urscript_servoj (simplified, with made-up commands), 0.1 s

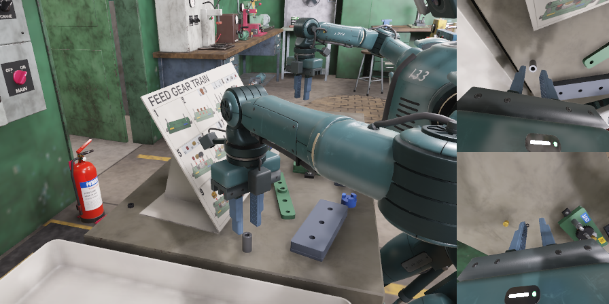R joints 120 75 -105 114 -77 100 -18, 380 -349 988, 0 0 -100, -84 54 0, 26. L joints 111 69 -107 116 -82 89 9, 394 308 920, 0 0 -100, -61 -79 0, 29. Torso joints 316. Base. Camera 260 812 1274, 29 -88 -39, -95 -30 -2
right: servoj([2.0997, 1.3008, -1.8246, 1.9911, -1.3407, 1.7455, -0.3067])
right: rq_move(194)
left: servoj([1.9299, 1.2035, -1.8667, 2.0308, -1.4344, 1.5532, 0.1520])
left: rq_move(188)
set_torso([0.316])
set_base([0.000, 0.000, 0.0000])

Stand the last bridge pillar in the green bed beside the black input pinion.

right: servoj([2.1002, 1.3012, -1.8245, 1.9919, -1.3408, 1.7445, -0.3083])
left: servoj([1.9152, 1.2049, -1.8726, 2.0333, -1.4477, 1.5377, 0.1527])
set_base([0.000, 0.000, -0.0001])
